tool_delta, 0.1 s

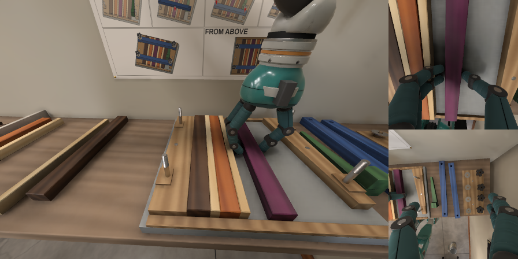R 399 -44 181, 1 97 26, 100 0 -5, 126, tips 0 -75 146, 12 74 147, -12 74 147. L 116 170 204, -3 100 1, 100 3 -5, 34, tips 0 25 145, 12 -25 146, -12 -26 147. Base. Head 9 33. Camera 211, 0 55 84, 100 0 0

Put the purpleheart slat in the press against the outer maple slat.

R500500500t500500500i500500500m500500500 L500501498508500500501t500501500i500500500m500500500 B500500500 E500500
